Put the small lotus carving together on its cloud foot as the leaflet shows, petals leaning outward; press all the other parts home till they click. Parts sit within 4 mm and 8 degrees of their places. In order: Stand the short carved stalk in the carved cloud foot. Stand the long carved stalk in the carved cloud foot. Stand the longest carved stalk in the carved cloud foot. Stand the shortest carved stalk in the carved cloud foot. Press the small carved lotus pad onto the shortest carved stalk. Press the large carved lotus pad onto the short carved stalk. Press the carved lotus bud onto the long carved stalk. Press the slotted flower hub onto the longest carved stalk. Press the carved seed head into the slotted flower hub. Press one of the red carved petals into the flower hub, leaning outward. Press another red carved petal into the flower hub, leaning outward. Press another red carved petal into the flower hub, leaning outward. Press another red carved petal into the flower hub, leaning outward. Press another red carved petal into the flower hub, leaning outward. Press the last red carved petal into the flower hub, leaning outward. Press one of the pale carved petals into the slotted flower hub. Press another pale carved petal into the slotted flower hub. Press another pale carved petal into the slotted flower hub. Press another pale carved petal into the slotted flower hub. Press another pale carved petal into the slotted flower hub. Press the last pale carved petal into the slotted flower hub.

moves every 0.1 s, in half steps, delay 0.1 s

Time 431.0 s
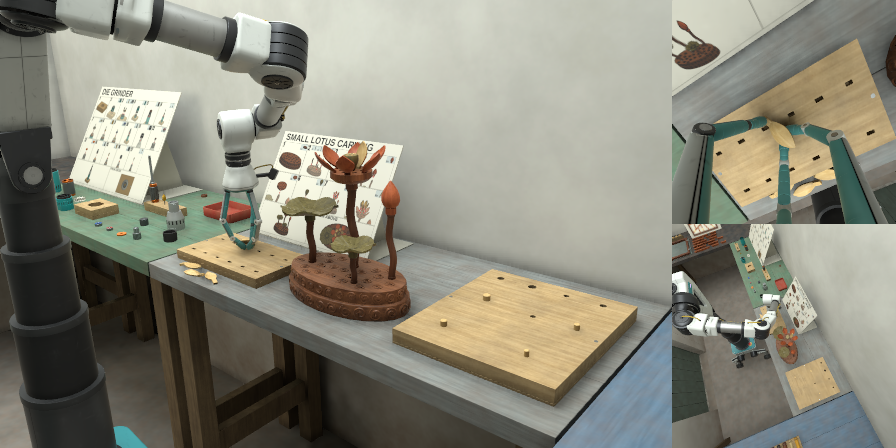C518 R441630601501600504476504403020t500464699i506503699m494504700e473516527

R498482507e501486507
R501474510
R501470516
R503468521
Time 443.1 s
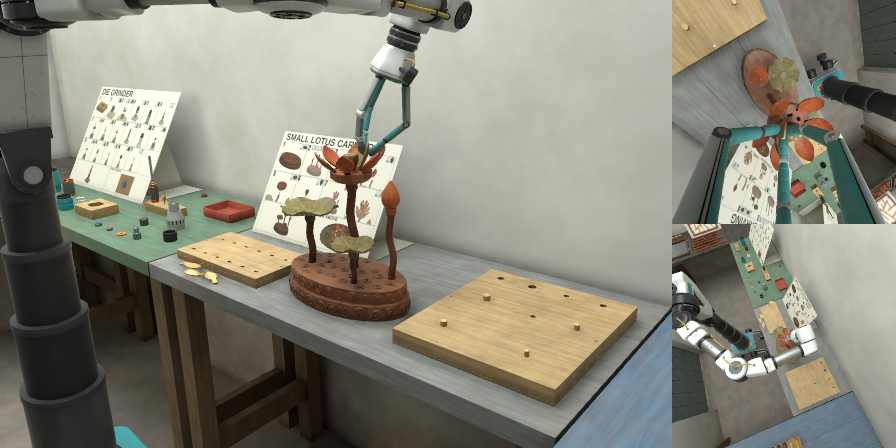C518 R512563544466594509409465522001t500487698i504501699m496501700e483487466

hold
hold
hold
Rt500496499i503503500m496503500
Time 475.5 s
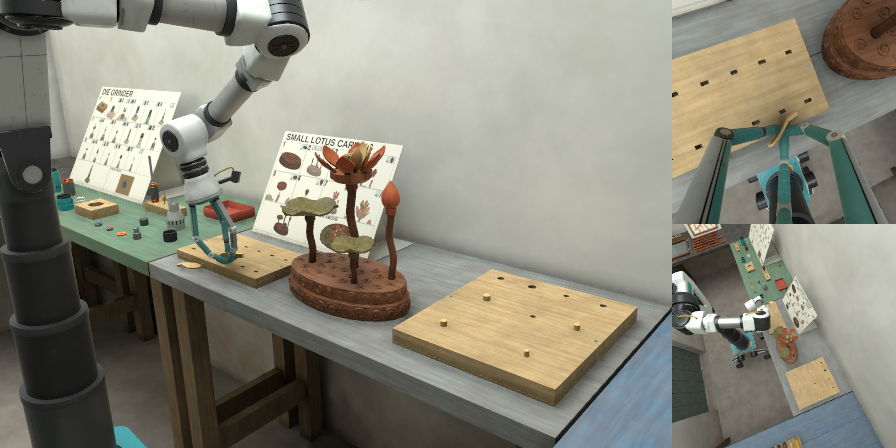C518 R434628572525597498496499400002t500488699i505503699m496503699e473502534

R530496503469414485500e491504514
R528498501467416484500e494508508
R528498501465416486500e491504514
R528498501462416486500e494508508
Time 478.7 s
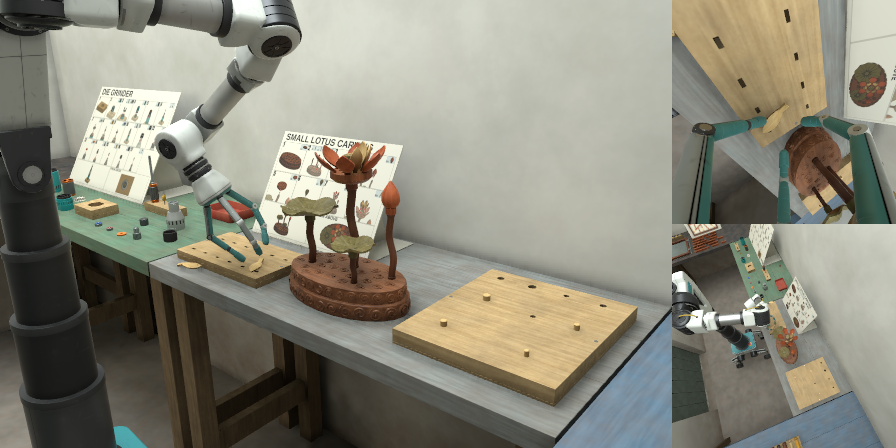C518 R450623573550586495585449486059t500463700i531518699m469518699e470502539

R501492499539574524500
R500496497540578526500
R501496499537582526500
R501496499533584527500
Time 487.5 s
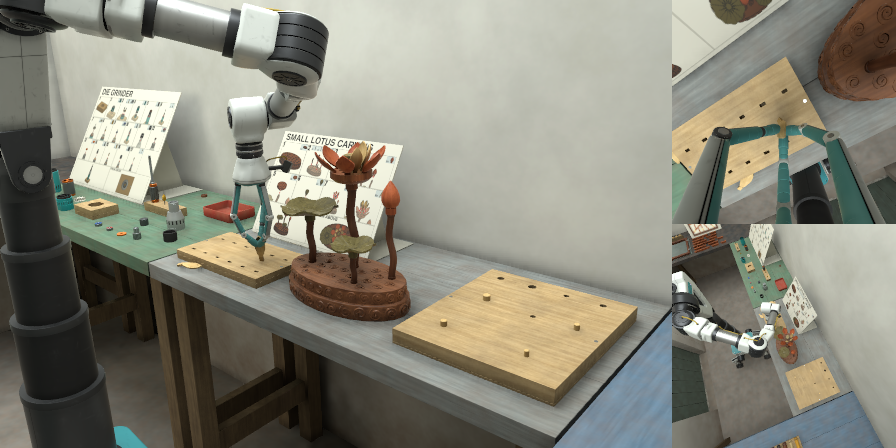C518 R451621579500600504474503403001t500487698i504501700m496501700e481512501

R497472500
R497466500
R497466500
R497468500
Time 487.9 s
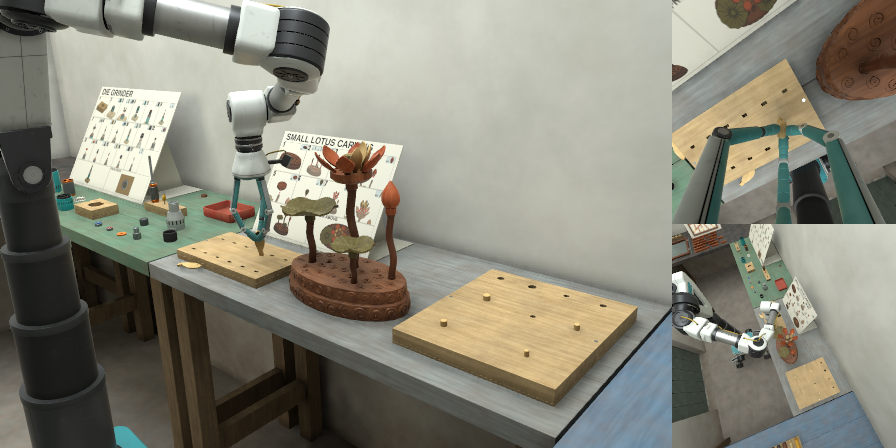C518 R451617579501600504474504403001t500488698i504501700m496501700e482511500

R497478500
hold
hold
hold
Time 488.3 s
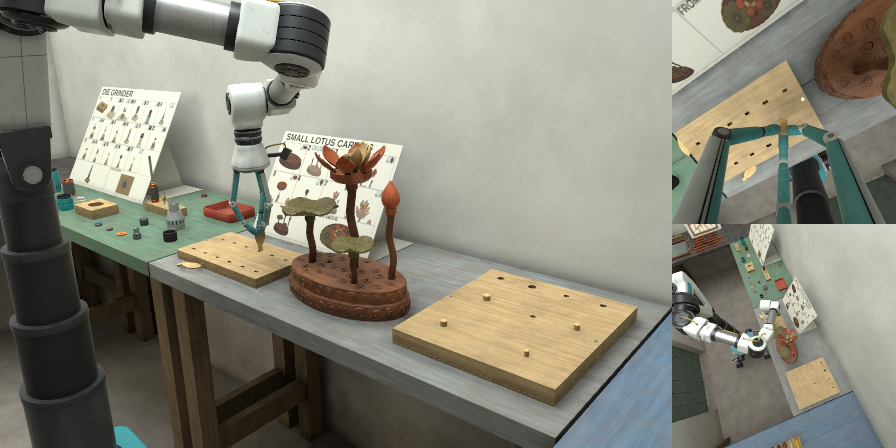C518 R451614579500600504474504403001t500488698i504501700m496501700e482509500

hold
R500488500499498499500
R504472496
R516444491496494498500
R529418484493490495500e512448481
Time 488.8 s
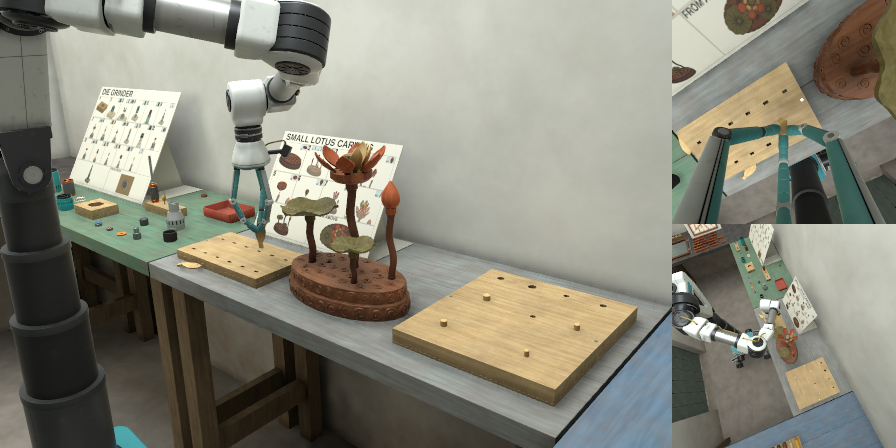C518 R452611579501600503475503403001t500488698i504501700m496501700e483508500

R545390478490486495500e514432474
R554372472487482495500e513426469
R561364469485480495500e511424462
R562360467485478495500e507422469
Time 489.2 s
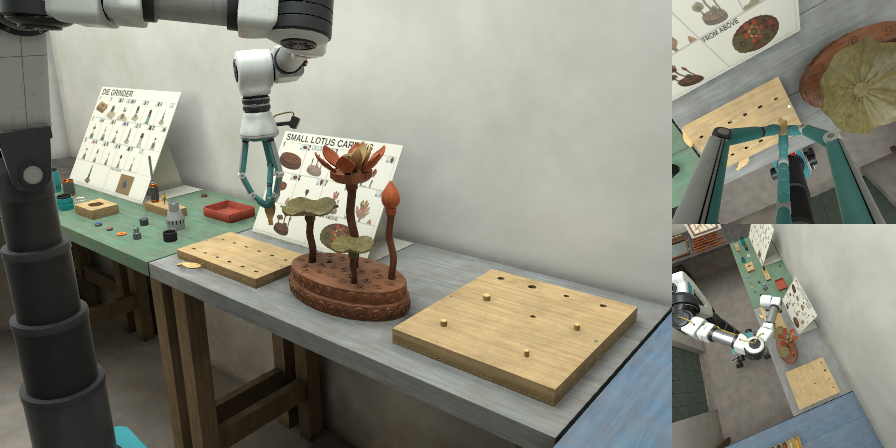C518 R460594575503600498483499401001t500488698i504501700m496501700e485498496

R565360467483478494500e505424471
R565360467483478494500
R567360466482478495500
R567360466483478496500
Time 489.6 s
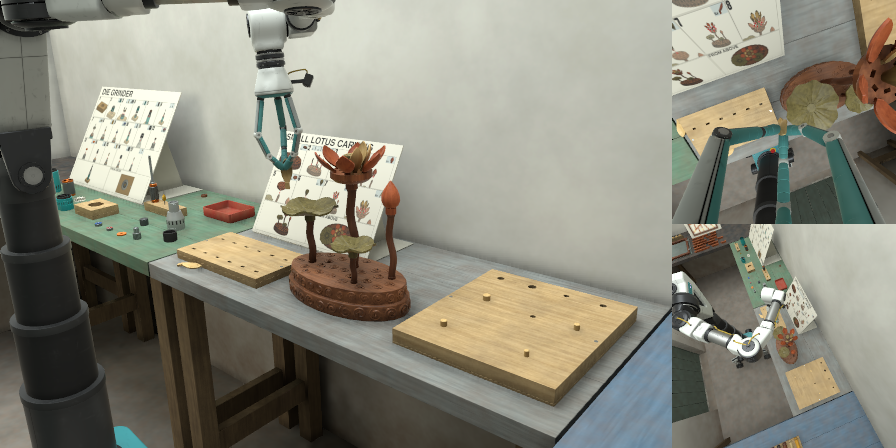C518 R471571569507599490495491401001t500488698i504501700m496501700e486486491

R571364465483478496500
R574372462480476496500
R584392458478474496500
R591420454475472496500
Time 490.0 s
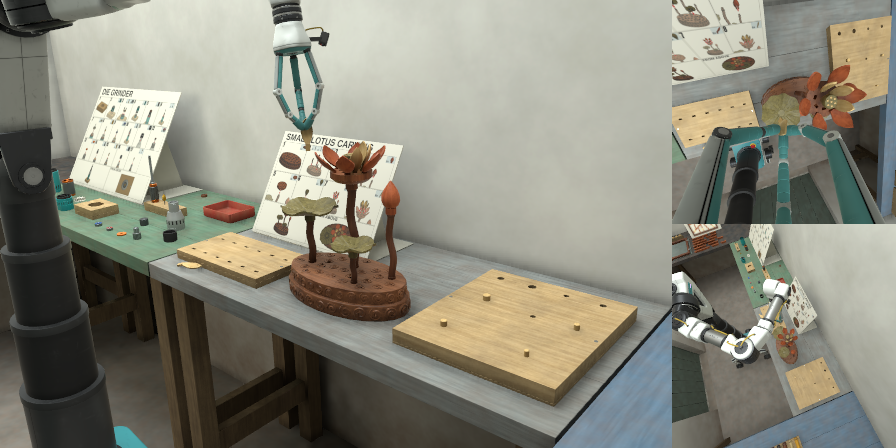C518 R484550562511598482508481402001t500488698i504501700m496501700e485476487

R591462454476472498500
R582500457477474499500e499490493
R559532467483480499500
R536550480489488497500
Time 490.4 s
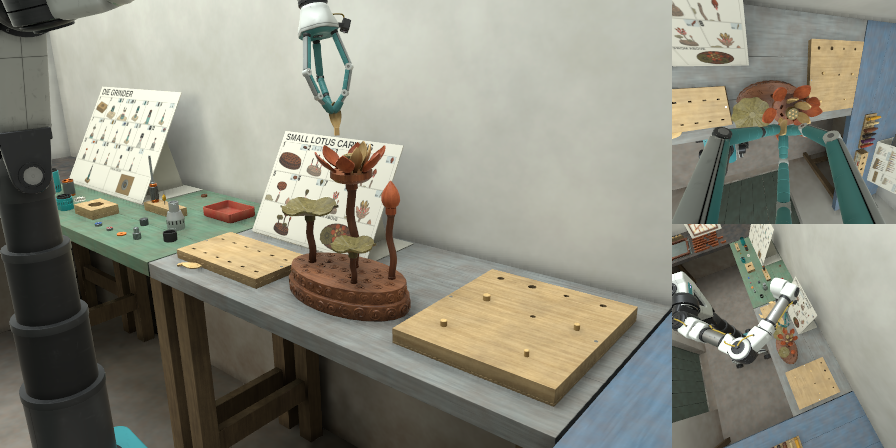C518 R499544554515595472523469408001t500488698i504501700m496501700e484472486

R514556492494494497500
R503554497
R499542501
R497530500
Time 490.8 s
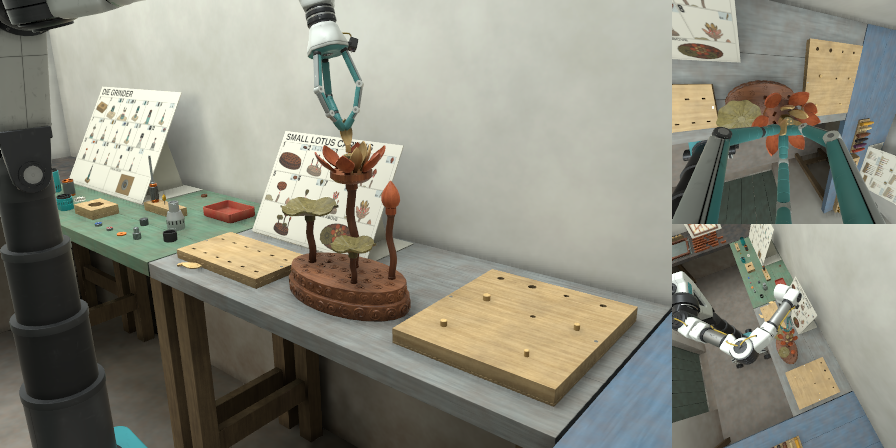C518 R502553552517594469526466410001t500488698i504501700m496501700e485474486

hold
hold
hold
R497500500
hold
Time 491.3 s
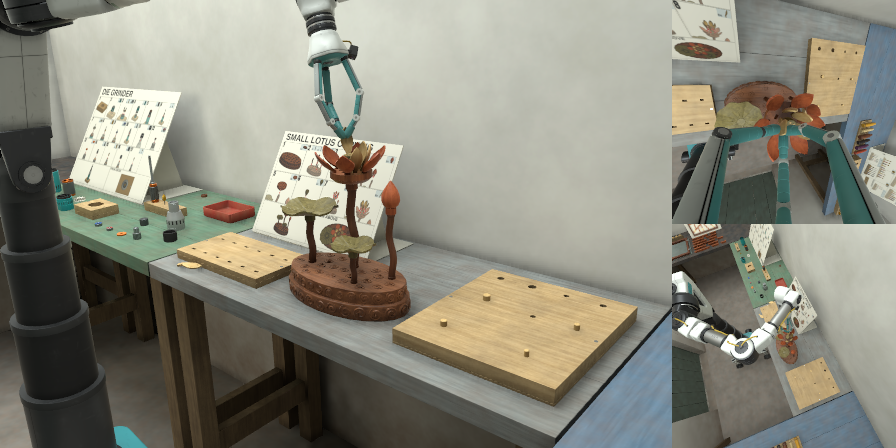C518 R502556552517594469526466410001t500488698i504501700m496501700e485476487

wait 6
R496500501
R494504503501500501500
R494508505
R493510507504498502500
R493510507
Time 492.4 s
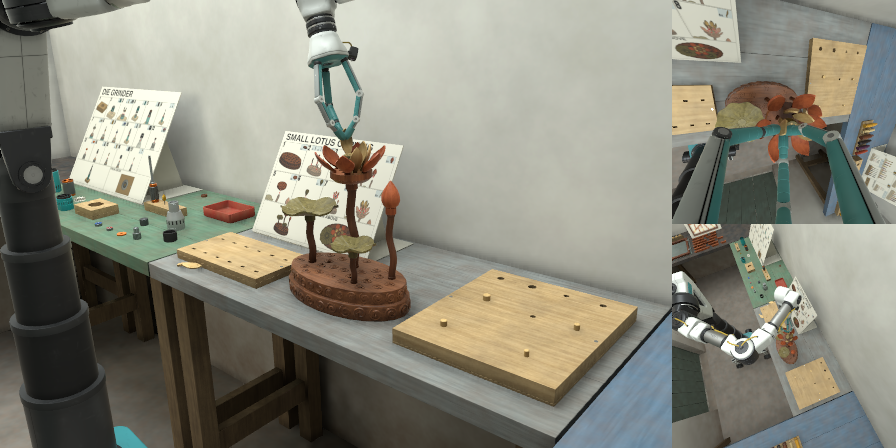C518 R502557553516594470526466410001t500488698i504501700m496501700e485476487

R494510503
R496510498
R496510496
R496508496
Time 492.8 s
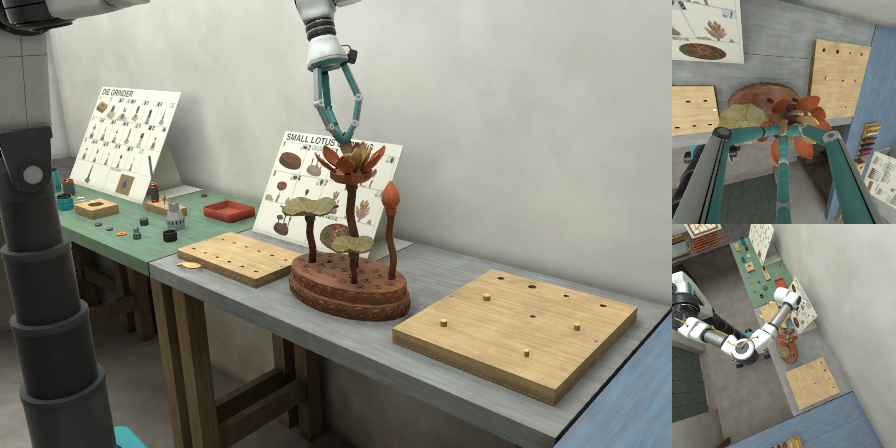C518 R502559553516594471527468409001t500488698i504501700m496501700e485477486

R496510496
R497510497
R497512497
R497512500
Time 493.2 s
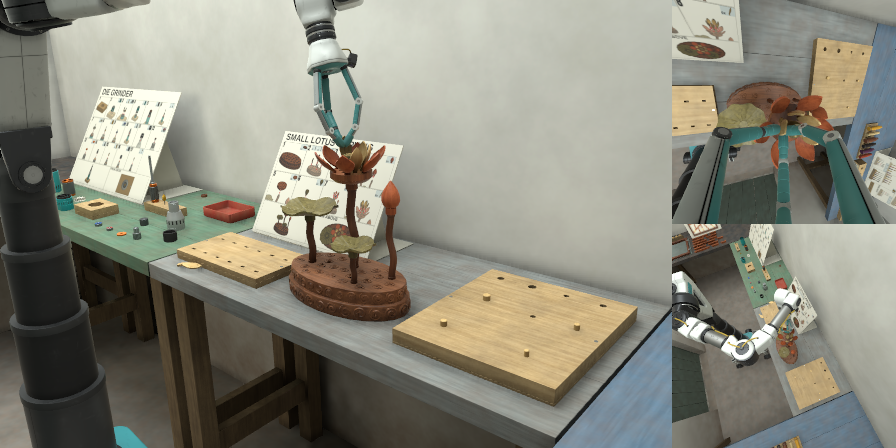C518 R502560553516594471527468409001t500488698i504501700m496501700e485478486

hold
hold
hold
hold
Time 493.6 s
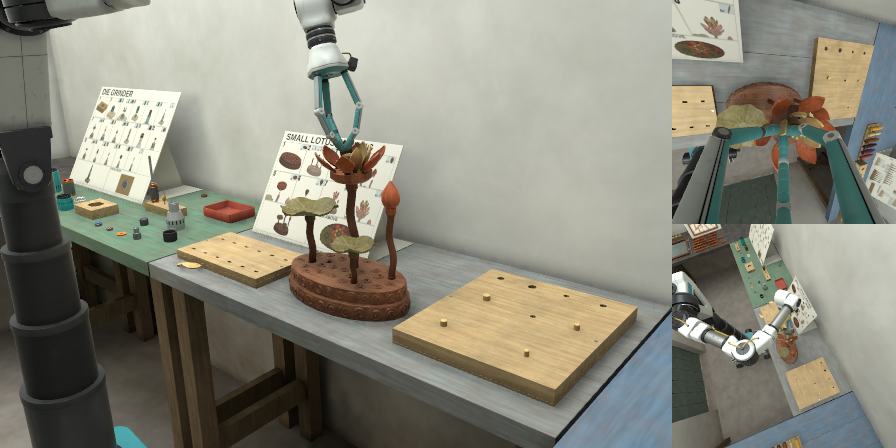C518 R502562552516594471527468409001t500488698i504501700m496501700e485479486

hold
hold
hold
R494498500
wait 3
Rt500508497i485492493m515492493
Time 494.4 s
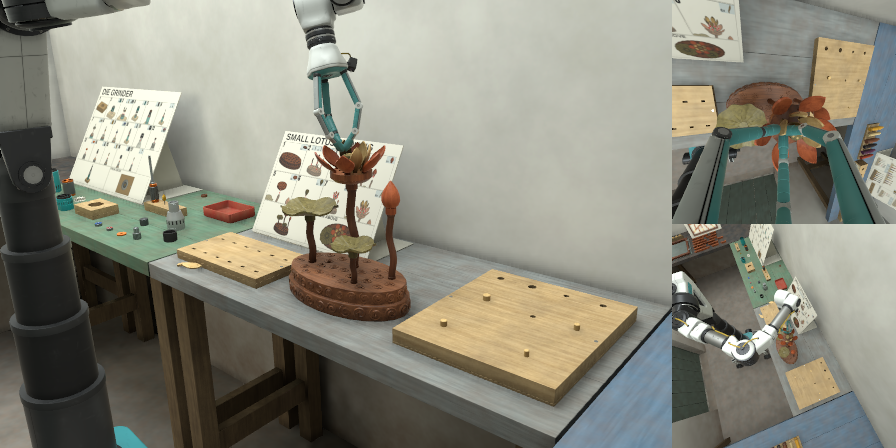C518 R502562552516594471527468409001t500488698i504501700m496501700e485479486

R497496500t500503499i495497498m505497498
Rt500499500i501500500m499500500
R496494501t500499500i501501500m499501500
R496494501t500499500i501501500m499501500
R496492501t500498500i502501500m498501500
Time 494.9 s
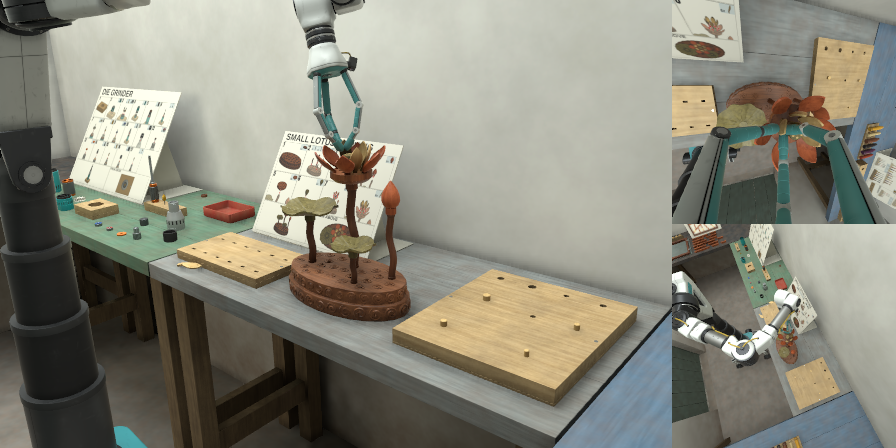C518 R502562552516594471527468409005t500485698i506502700m494502700e485479486

R497484503t500494500i505503499m494503499
R496474504t500492500i510506499m490506499
R494464505t500494501
R493458507t500499501i505504500
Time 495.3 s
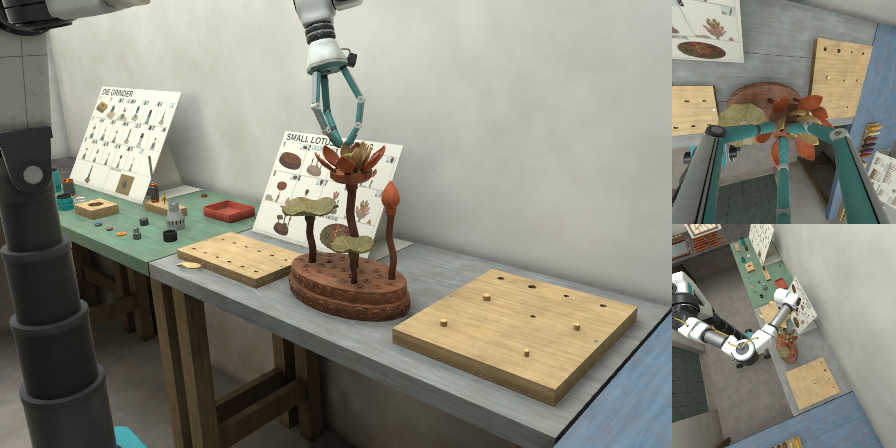C518 R501559553516594471527468409021t500478698i513507699m487507699e485478486

R493458507t500502501
R493464504t500504500
R494472503
R496482501t500502500
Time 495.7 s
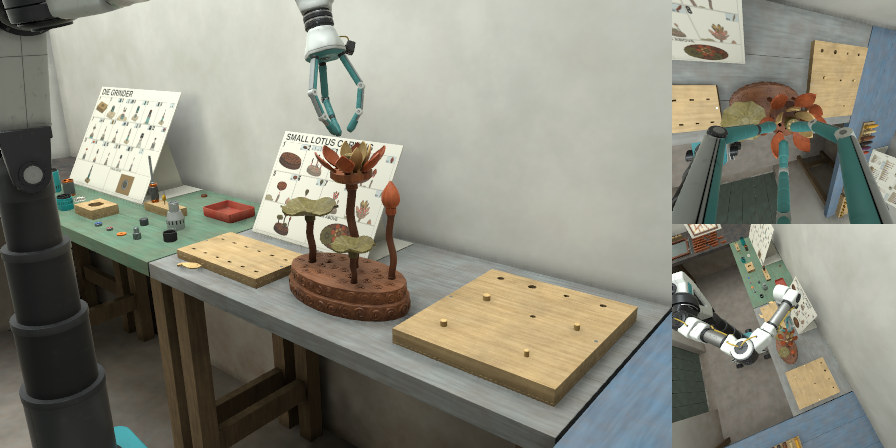C518 R501553554516594471527468409024t500480699i516509700m484509699e485476486

R496490501
hold
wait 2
R493492501t500495500i505503500m496503500
R487488504500502500500
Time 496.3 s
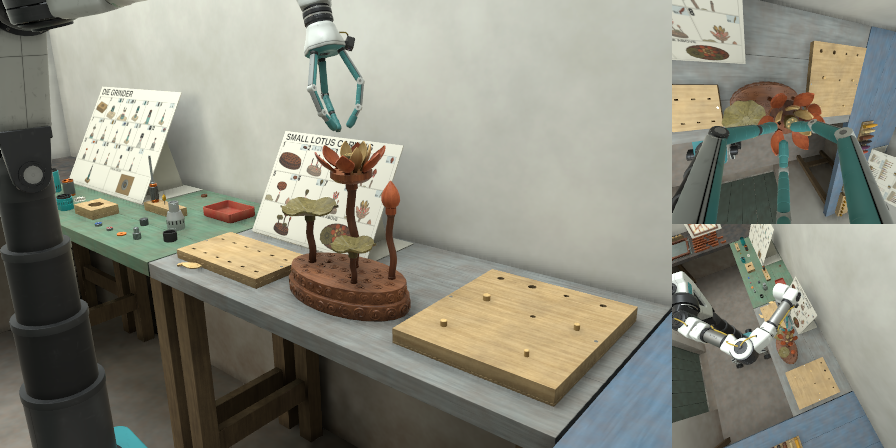C518 R501552554516594471527468409023t500482699i516509700m484509699e485475486

R464492511503506500500
R440504520506512500500
R408528530511516500500
R385550538513522499500e502520523
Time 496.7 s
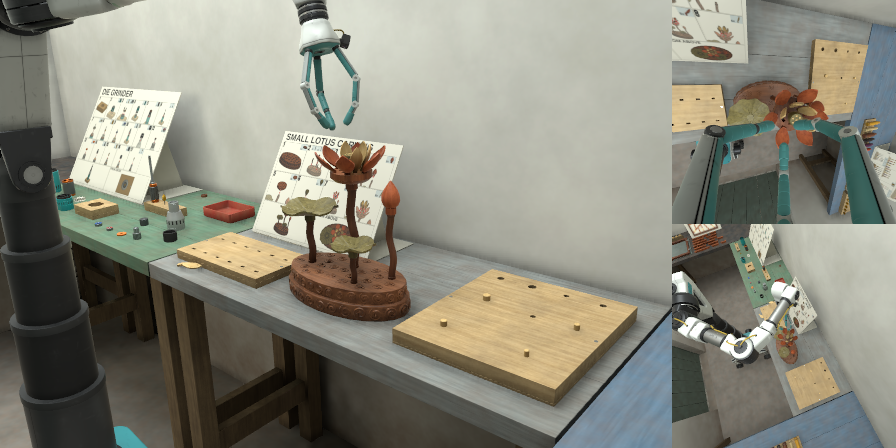C518 R495551556515595472523469408034t500477699i521512700m480512699e485476488

R374570540514524501500
R372586541513524502500
R374598540513524502500
R377604540513522502500
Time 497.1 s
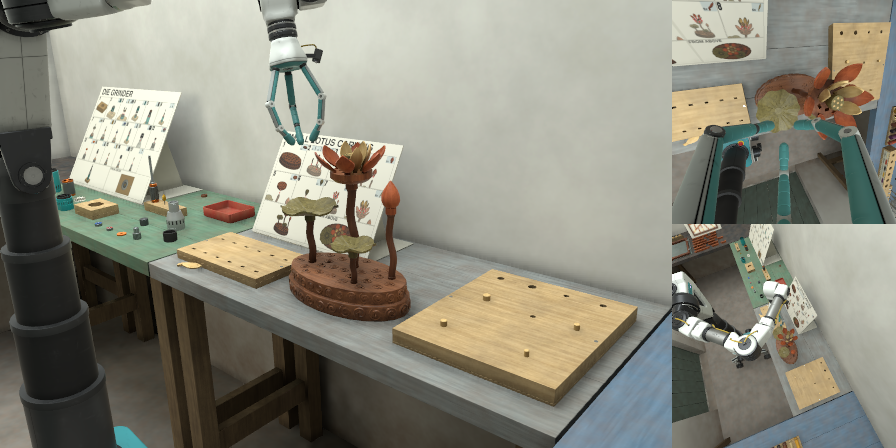C518 R478561562513597477513476404034t500477699i521512700m480512699e485479492

R378606539513522502500
R381606539513522505500
R381608539513524505500
R381608539513524505500
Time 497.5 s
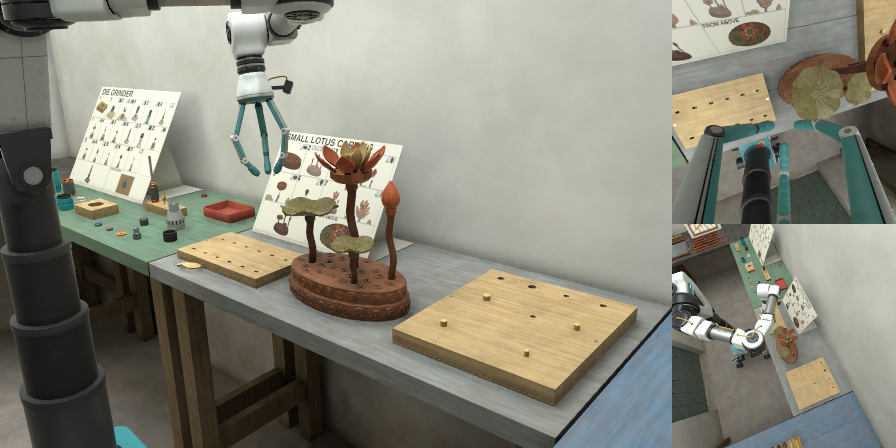C518 R458579569509598482500482402034t500477699i521512700m480512699e485489502

R380608537511524503500
R380608537511522503500e473574565
R380608537511522503500e469576564
R380608537513522505500e462576565
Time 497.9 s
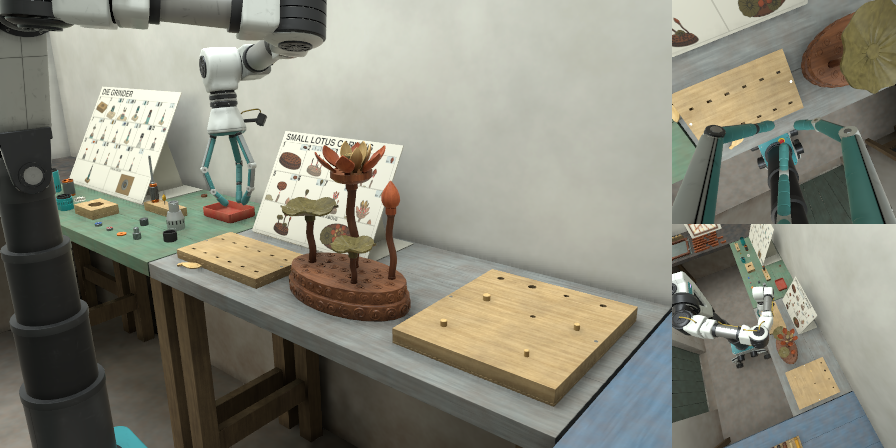C518 R439597576505599487487488402034t500477699i521512700m480512699e481501514

R380608537513522505500e457584559
R382606538513522505500
R391602535510522505500
R403594530508520503500
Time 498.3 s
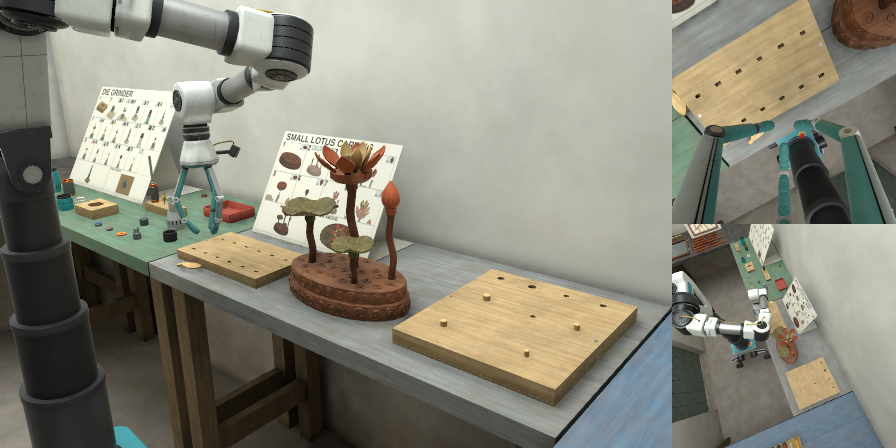C518 R420614582501600492475493403034t500477699i521512700m480512699e474514525

R425574522506514503500
R450554513506508503500
R474530507504504502500
hold
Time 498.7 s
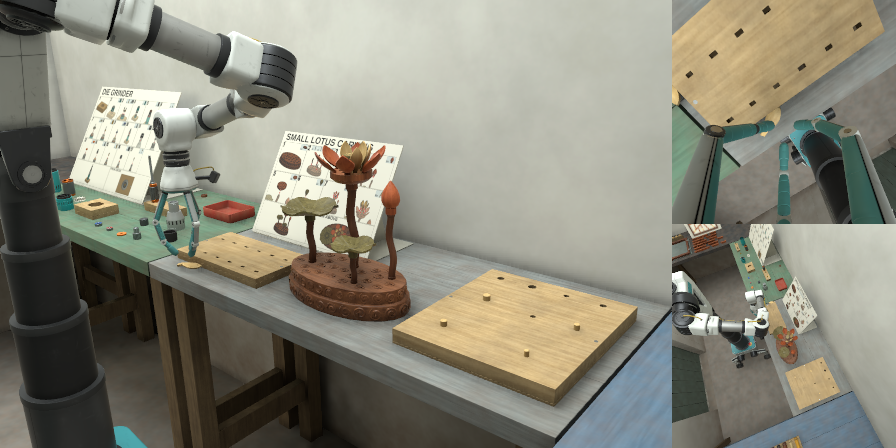C518 R406628587499600495467495406034t500477699i521512700m480512699e467525531

hold
hold
hold
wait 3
R500500500
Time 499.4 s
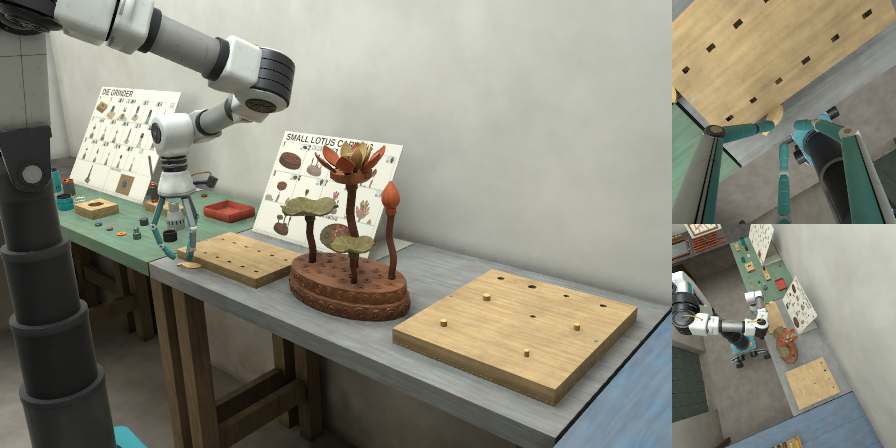C518 R405630587499600497466497406034t500477699i521512700m480512699e466527531

hold
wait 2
R499510499
R500522494
R500530494
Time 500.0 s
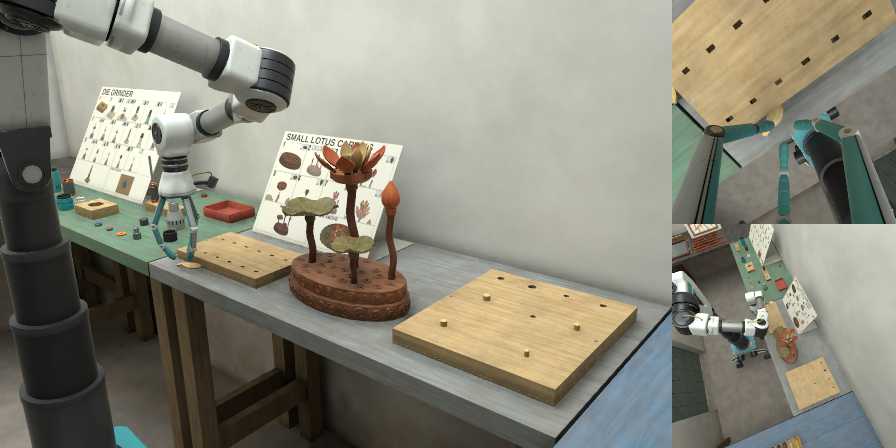C518 R406630587499600497466497406034t500477699i521512700m480512699e466527531

R500532494
R500528497
R499522499
R499514499
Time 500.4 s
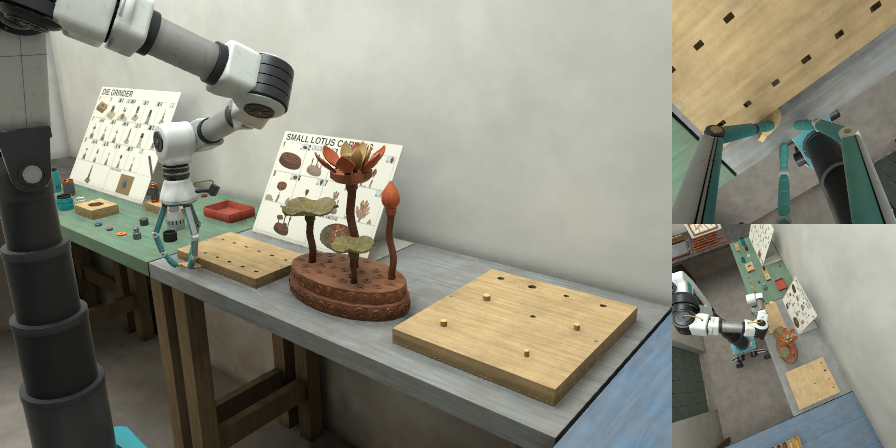C518 R406635586498600497466496406034t500477699i521512700m480512699e465529530

R496510498
R493508493
R488508487t500498501
R484508482
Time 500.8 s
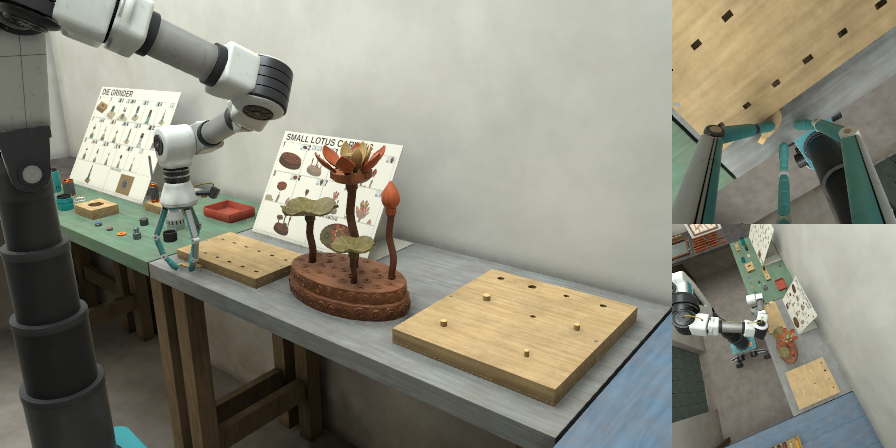C518 R406636587499600498466497406033t500478699i521512700m480512699e465530530

R480508481
R482506484t500500501
R486504488t500501501
R492498494
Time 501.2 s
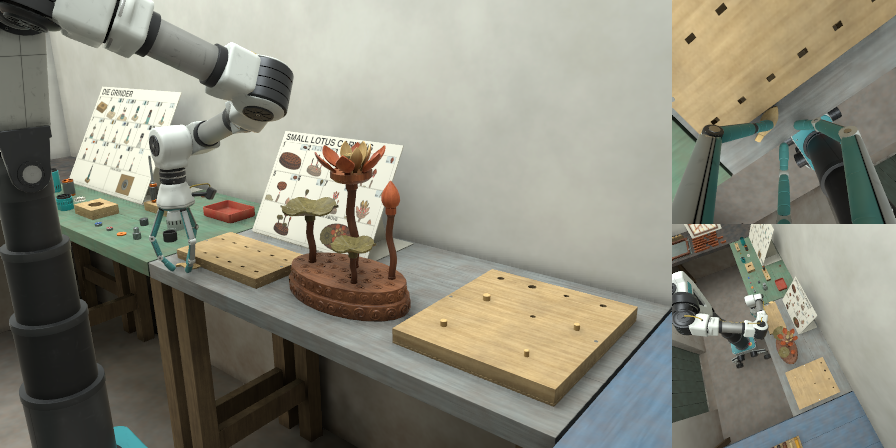C518 R404636585499600498466498406035t500475699i521512700m480512699e465530529

R496490498
R505482512506500497500
R510480520512500495500
R511486517512500495500
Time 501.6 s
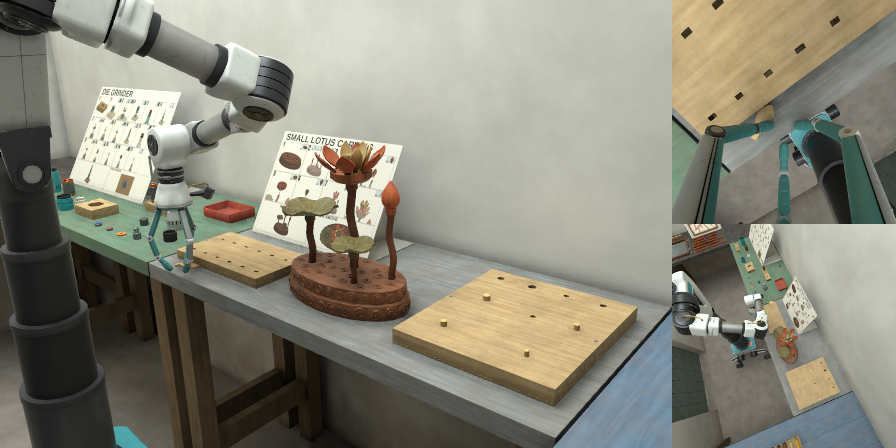C518 R404635584499600498466498406034t500476700i521512700m480512699e465530529

R505492512
hold
hold
hold
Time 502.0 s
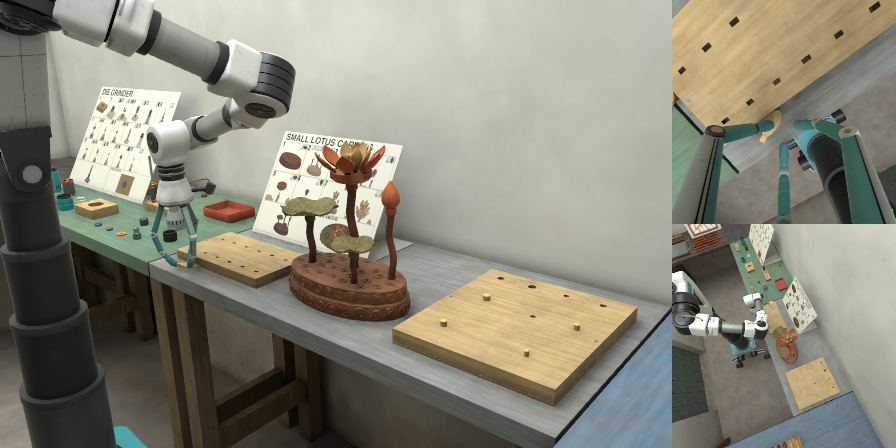C518 R406633587501600503466503406034t500476700i521512700m480512699e466529529

R494506500493498501500
R493514501487496504500
R493520501e489504515
R496518501
R497514500499498501500
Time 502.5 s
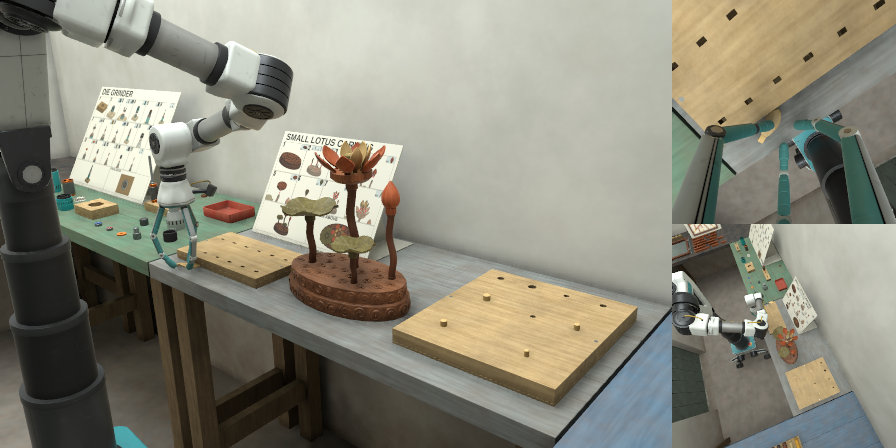C518 R405635587500600498467498406034t500476700i521512700m480512699e465530531

hold
R497510497t500499500
R494510497
R492510494497500500500t500498501
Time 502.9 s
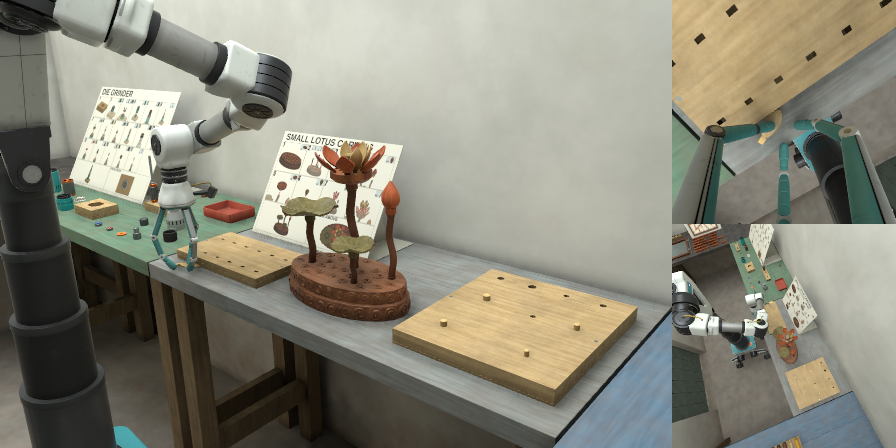C518 R405636587499600498468498405033t500478699i521512700m480512699e465529531

R489510491
R488508490t500498502
R485510487
R484510485t500499501
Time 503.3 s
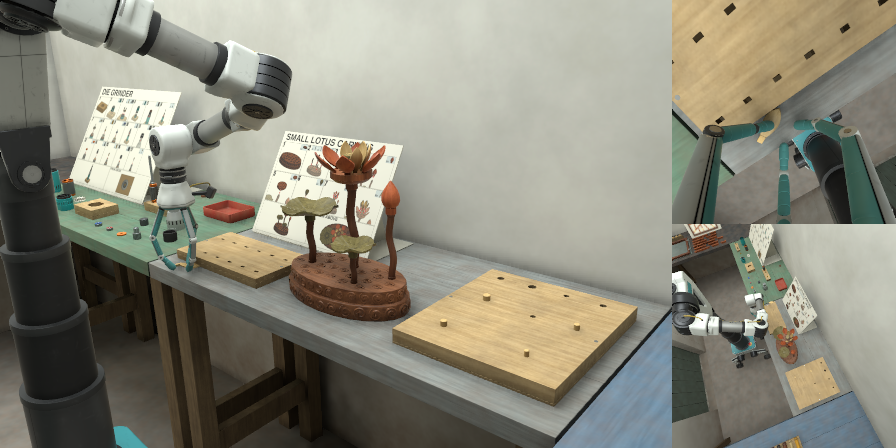C518 R404636586500600498468498405034t500476699i521512700m480512699e465529531

R484510485t500499501
hold
R488508490t500501501
R490502493t500502501
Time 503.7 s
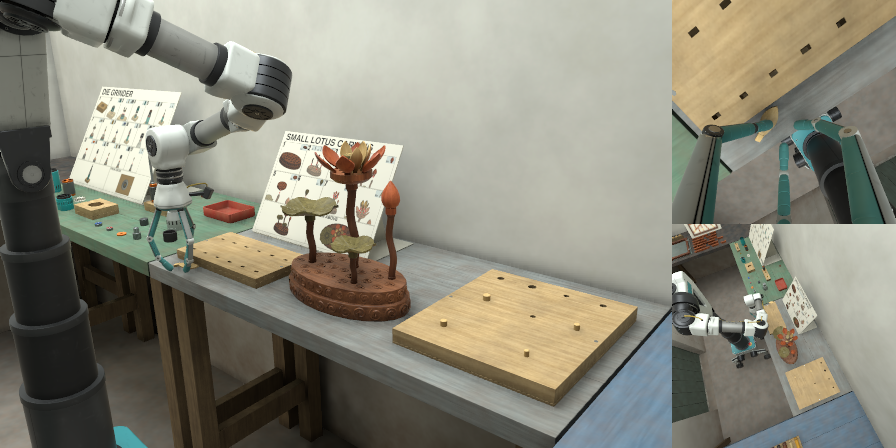C518 R403636585500600498467499405036t500474700i521512700m480512699e464530531

R492494497t500503501
R498490507504498499500t500503500
R506486519510500496500
R508486517510500496500
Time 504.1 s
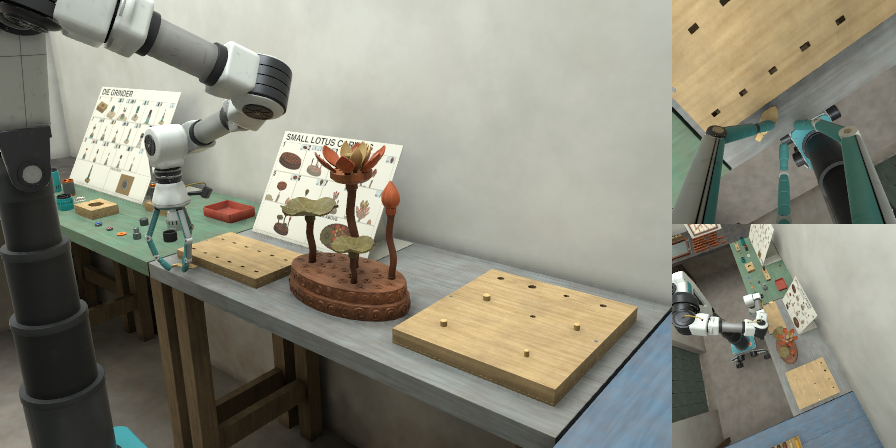C518 R403635585500600499468499405034t500477700i521512700m480512699e465530531

hold
Rt500499499
hold
R499500501
hold
